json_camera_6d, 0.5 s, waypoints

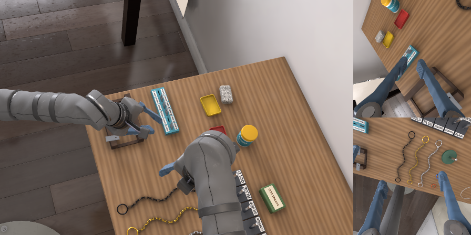R 21 176 1012, -16 42 89, 71 68 -19, 124. L -70 19 1228, 49 15 86, -59 78 21, 24. Camera 1211, 16 -42 -89
{"right": {"position": [0.021, 0.176, 1.012], "rotation": [0.686, -0.604, 0.407, 0.709, 0.680, -0.186], "gripper": 0.124}, "left": {"position": [-0.070, 0.019, 1.228], "rotation": [0.635, 0.611, -0.472, -0.593, 0.778, 0.209], "gripper": 0.024}}

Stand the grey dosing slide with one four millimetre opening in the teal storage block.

{"right": {"position": [0.021, 0.176, 1.012], "rotation": [0.686, -0.604, 0.406, 0.709, 0.679, -0.188], "gripper": 0.124}, "left": {"position": [-0.179, 0.048, 1.219], "rotation": [-0.290, 0.951, 0.103, -0.718, -0.288, 0.634], "gripper": 0.025}}
